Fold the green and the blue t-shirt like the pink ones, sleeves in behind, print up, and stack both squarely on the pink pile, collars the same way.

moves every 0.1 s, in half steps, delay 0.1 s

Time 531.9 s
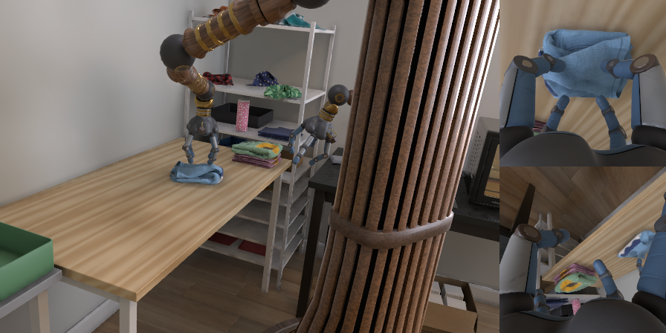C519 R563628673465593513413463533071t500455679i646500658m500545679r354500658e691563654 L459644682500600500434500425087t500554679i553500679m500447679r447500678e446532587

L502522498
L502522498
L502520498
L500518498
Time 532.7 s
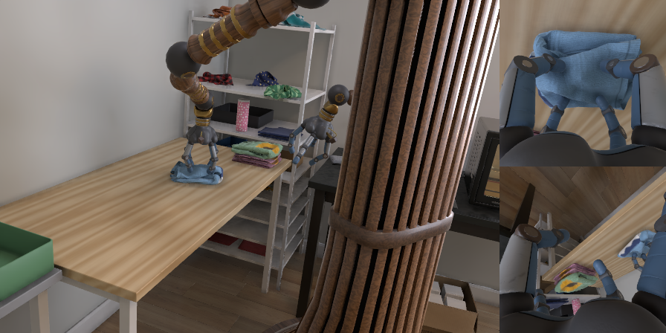C519 R563628673465593513413463533071t500455679i646500658m500545679r354500658e691563654 L459653682500600500434500425087t500554679i553500679m500447679r447500678e450537589

L502498498
hold
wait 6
L500500498
L500504498
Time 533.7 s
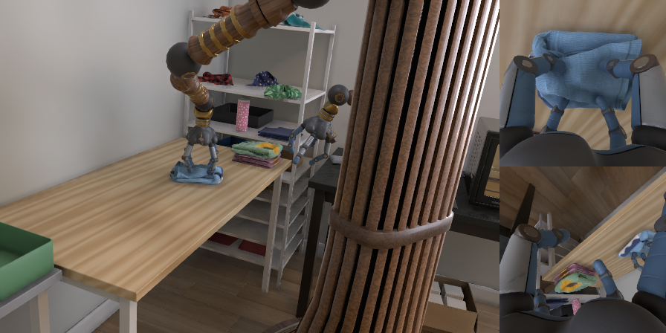C519 R563628673465593513413463533071t500455679i646500658m500545679r354500658e691563654 L459653683500600500434500425087t500554679i553500679m500447679r447500678e450537589

L502506498
L502506498
L500506498
L500506498
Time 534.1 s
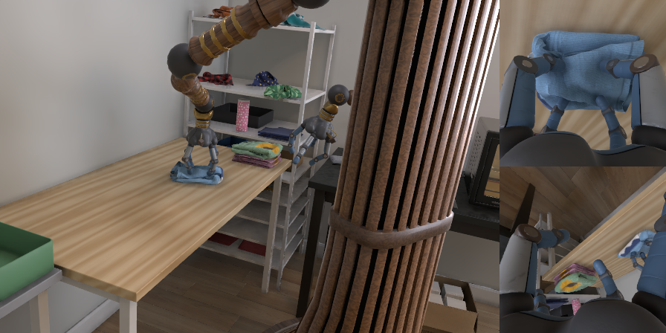C519 R563628673465593513413463533071t500455679i646500658m500545679r354500658e691563654 L459655683500600500434500425087t500554679i553500679m500447679r447500678e451538589

L502502498500492502500e504498510
L504500498500486502500
L504498500500482500500
L504498500500478500500
